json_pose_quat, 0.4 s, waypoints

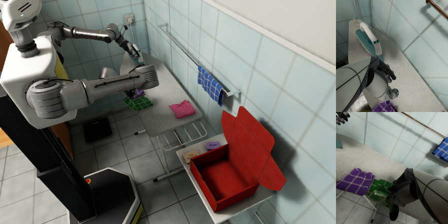R 421 203 137, -4 15 -99, 100 -8 -5, 0, tips 17 42 135, 27 55 136, 6 54 136, -11 51 131. L 571 484 232, 35 -71 -61, -35 -70 62, 26, tips 15 -30 134, 25 -71 136, 7 -72 135, -11 -72 131. Base. Camera 283 -881 999, 24 67 -70, 92 -39 -6
{"right": {"position": [0.421, 0.203, 0.137], "rotation": [0.069, -0.732, -0.676, -0.039], "gripper": 0.000, "thumb": [0.017, 0.042, 0.135], "index": [0.027, 0.055, 0.136], "middle": [0.006, 0.054, 0.136], "ring": [-0.011, 0.051, 0.131]}, "left": {"position": [0.571, 0.484, 0.232], "rotation": [0.372, 0.892, -0.097, 0.237], "gripper": 0.026, "thumb": [0.015, -0.030, 0.134], "index": [0.025, -0.071, 0.136], "middle": [0.007, -0.072, 0.135], "ring": [-0.011, -0.072, 0.131]}, "base": [0.000, 0.000, 0.000]}

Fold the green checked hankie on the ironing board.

{"right": {"position": [0.422, 0.203, 0.134], "rotation": [0.070, -0.732, -0.676, -0.040], "thumb": [0.019, 0.058, 0.130], "index": [0.023, 0.045, 0.132], "middle": [0.006, 0.049, 0.134]}, "left": {"position": [0.571, 0.483, 0.232], "index": [0.025, -0.072, 0.136]}}
